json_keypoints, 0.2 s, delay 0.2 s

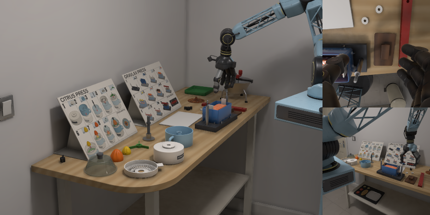R 727 -131 168, 12 -4 -99, 19 -98 6, 105, tips 0 -69 176, 30 59 178, 0 59 178, -30 60 178. Base. Camera -857 1964 813, 67 -68 -28, -71 -70 0
{"arm": {"points": [712.2, -125.9, 287.3, 715.1, -69.8, 164.3, 738.5, -191.9, 172.3], "thumb": [0.0, -69.2, 176.3], "index": [30.3, 58.6, 177.8], "middle": [0.0, 58.6, 177.9], "ring": [-30.3, 60.0, 178.1]}, "base": [0.0, 0.0, 0.000]}

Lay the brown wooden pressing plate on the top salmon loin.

{"arm": {"points": [744.1, -152.7, 236.7, 734.5, -110.4, 115.4, 753.7, -201.8, 118.0], "thumb": [0.0, -54.4, 175.3], "index": [30.3, 39.4, 177.9], "middle": [0.0, 39.5, 178.0], "ring": [-30.3, 41.9, 178.1]}, "base": [-0.1, 0.0, 0.000]}
